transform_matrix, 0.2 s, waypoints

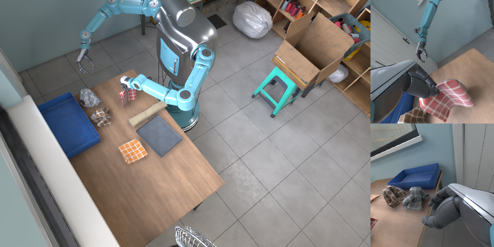R 587 -258 101, -11 82 -56, 98 0 -20, 30, tips 15 24 125, 21 69 125, 4 70 125. L 480 22 147, 4 -10 -99, -28 95 -11, 0, tips 14 -37 126, 16 -53 126, 5 -52 126. Base. Camera 932 908 1505, -39 -31 -87, -78 61 13
right matrix: 0.171 0.979 -0.113 0.587 0.570 -0.005 0.822 -0.258 0.804 -0.205 -0.559 0.101; gripper: 0.030; thumb: 0.015 0.024 0.125; index: 0.021 0.069 0.125; middle: 0.004 0.070 0.125
left matrix: -0.959 -0.282 0.042 0.480 -0.285 0.953 -0.103 0.022 -0.011 -0.111 -0.994 0.147; gripper: 0.000; thumb: 0.014 -0.037 0.126; index: 0.016 -0.053 0.126; middle: 0.005 -0.052 0.126
base: 0.000 0.000 0.000

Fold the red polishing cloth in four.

right matrix: 0.171 0.979 -0.113 0.587 0.570 -0.005 0.821 -0.258 0.803 -0.205 -0.559 0.101; index: 0.021 0.070 0.125
left matrix: -0.906 -0.417 0.073 0.492 -0.423 0.896 -0.131 0.056 -0.010 -0.150 -0.989 0.157; thumb: 0.017 -0.064 0.115; index: 0.019 -0.036 0.119; middle: 0.005 -0.043 0.121
